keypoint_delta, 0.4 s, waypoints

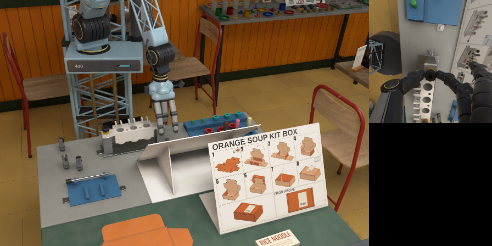R -71 858 1337, 0 100 -1, 37 -1 -93, 23, tips 0 -24 175, 30 98 175, 0 22 178, -30 98 175. Base. Camera 1786, 2 55 83, 100 -3 0

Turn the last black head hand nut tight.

R496500498528500485472500515t500513496i500497501m500475490r500496501 B500500500
